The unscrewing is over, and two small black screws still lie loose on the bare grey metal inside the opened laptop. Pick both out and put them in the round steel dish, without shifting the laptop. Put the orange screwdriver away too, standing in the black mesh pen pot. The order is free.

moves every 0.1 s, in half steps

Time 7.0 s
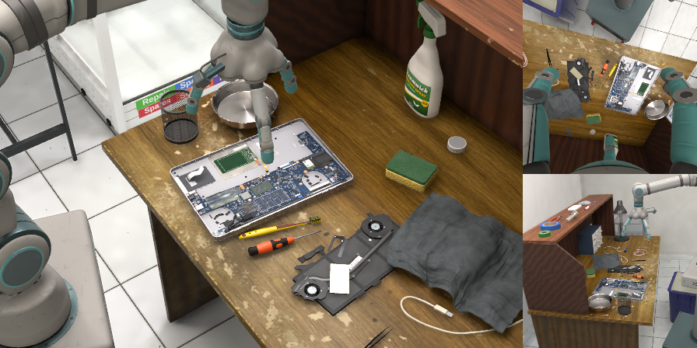C546 R487750532500600500472500596184t500394679i591553679m409553679e397669474

Rt500501500i499500500m501500500
R499510497500504500500t500512500i490494500m510494500
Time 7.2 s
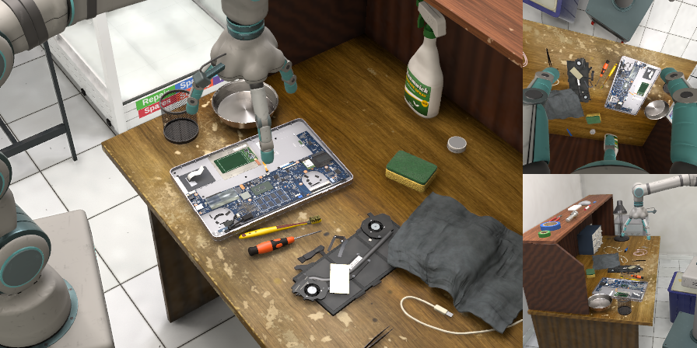C546 R487750532500600500472500596184t500396679i590552679m410552679e397669474

R497528496501510498500
R497536494503520495500t500510499i491495499m509495499
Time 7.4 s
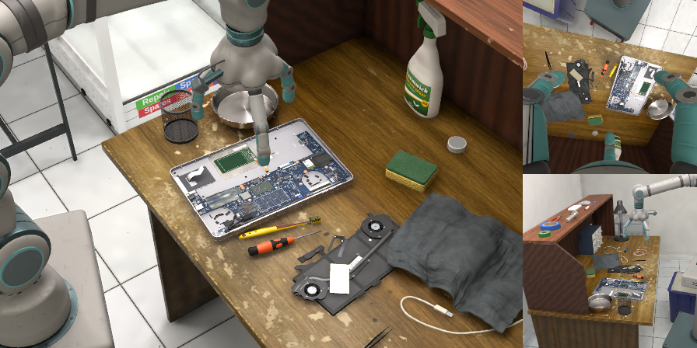C546 R487754531501600500477500597168t500406679i581547679m419547679e397669473

R497534494504530493500t500507499i491495499m509495499
R498530495504536493500t500506500i490494500m510494500
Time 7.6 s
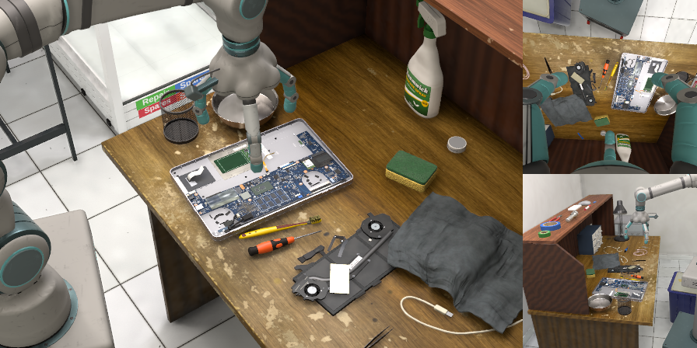C546 R486758530504600502490499600156t500411679i576544679m424544679e395669472

R497530496504536493500t500506500i490494500m510494500
R496526495505536491500t500506500i489494500m511494500
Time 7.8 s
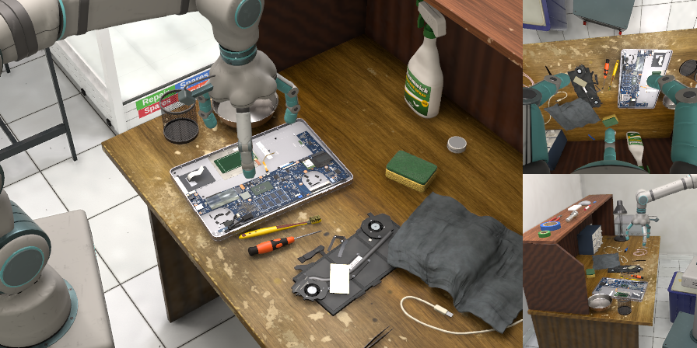C546 R486761530507600502504497600144t500414679i569540679m431540679e394669471

R496526495507536492500t500507500i490494500m510494500
R497526496506534494500t500508500i490494500m510494500
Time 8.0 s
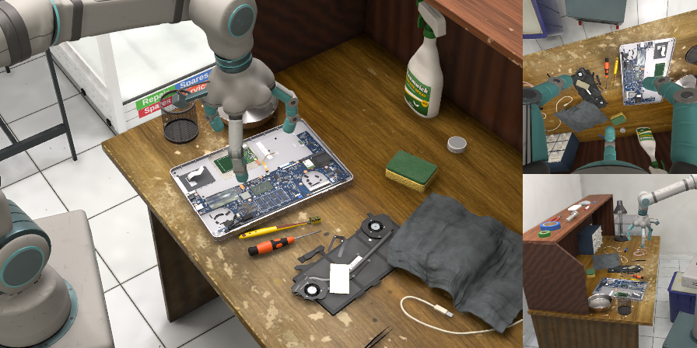C546 R486764530510599504518494598131t500419679i563536679m437536679e392669469

R497528496506534494500t500509500i490494500m510494500
R497526496508536493500t500509500i490494500m510494500
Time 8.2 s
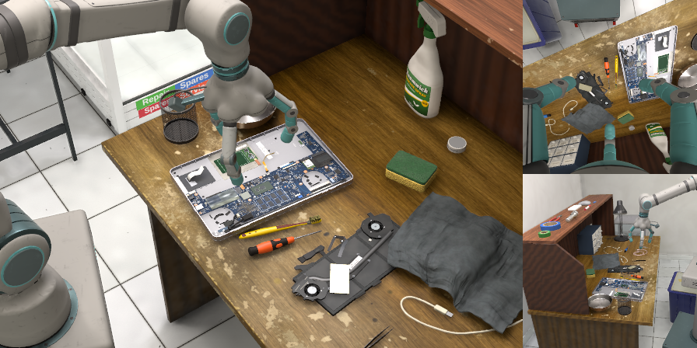C546 R486767529513599504531492595117t500425679i557533679m443533679e391669468

R498526495508536493500t500509500i490494500m510494500
R498528495508534493500t500509500i490494500m510494500
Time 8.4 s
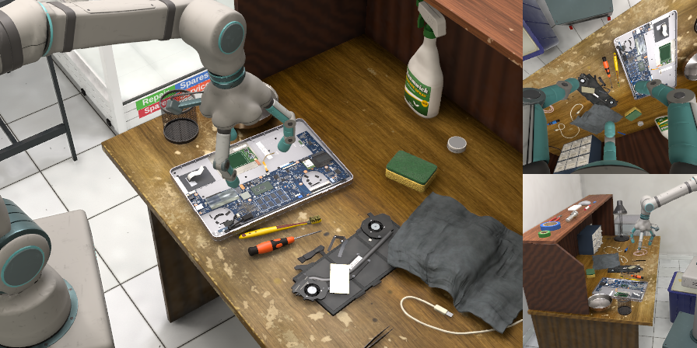C546 R486770529516599505544488589104t500431679i551529679m449529679e390669467

R496528495510534494500t500509500i490494500m510494500
R496526495510536494500t500512500i490494500m510494500
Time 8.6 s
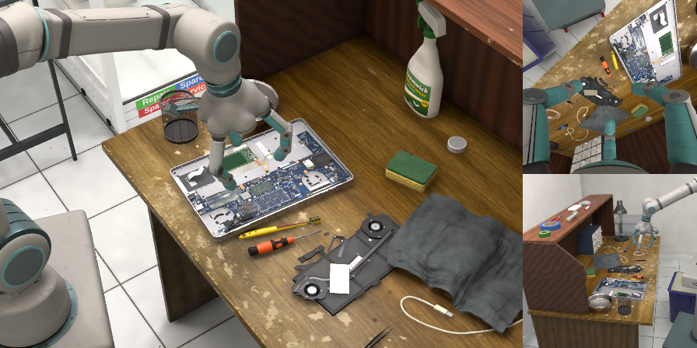C546 R486773528519598507555483582091t500437679i544526679m455526679e389670466

R497526496510536494500t500512500i489494500m511494500
R497528496510534494500t500512500i489494500m511494500
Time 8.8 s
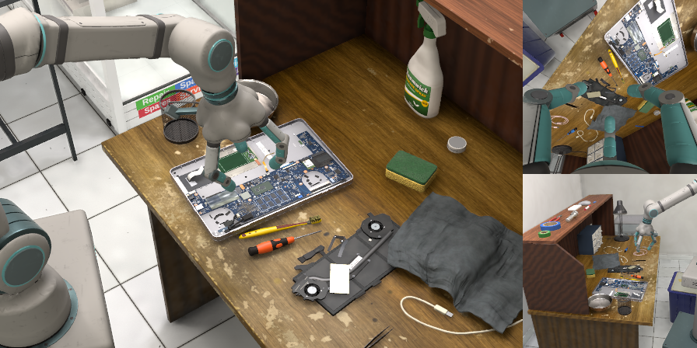C546 R485776528522597508565479573075t500445679i538522679m462522679e388670465

R497528496512534495500t500512500i489494500m511494500
R497528496512534495500t500512500i489494500m511494500
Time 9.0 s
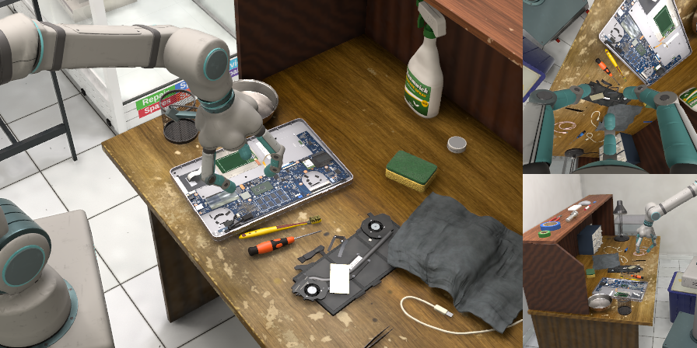C546 R485780528525596509574475562060t500453679i531518679m469518679e387670464

R497526496512534495500t500512500i495497500m505497500
R497526496514534496500t500512500i495497500m505497500
